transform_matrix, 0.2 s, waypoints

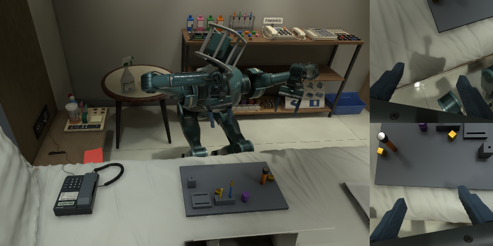R 417 -167 818, 48 3 -88, 6 -100 0, 79. L 399 193 810, 34 -31 -89, -67 -74 0, 81. Base. Camera 1321 -668 1547, -76 27 -59, 31 95 4
right matrix: 0.876 0.058 0.479 0.417 0.051 -0.998 0.027 -0.167 0.480 0.001 -0.877 0.818; gripper: 0.079
left matrix: 0.658 -0.672 0.340 0.399 -0.595 -0.740 -0.313 0.193 0.462 0.003 -0.887 0.810; gripper: 0.081
base: 0.000 0.000 0.000

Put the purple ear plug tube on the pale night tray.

right gripper: 0.076
left matrix: 0.658 -0.672 0.340 0.415 -0.595 -0.740 -0.313 0.177 0.462 0.003 -0.887 0.804; gripper: 0.042
